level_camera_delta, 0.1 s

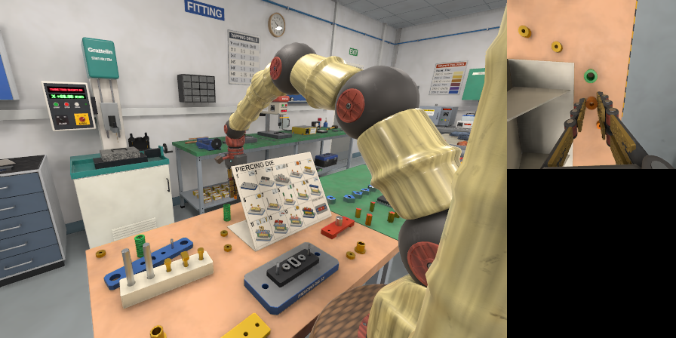R -69 389 902, 1 100 1, -67 0 74, 23. Base. Camera 496, 0 29 96, 100 -1 0

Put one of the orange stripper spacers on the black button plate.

R455497469499498501479 B500500500
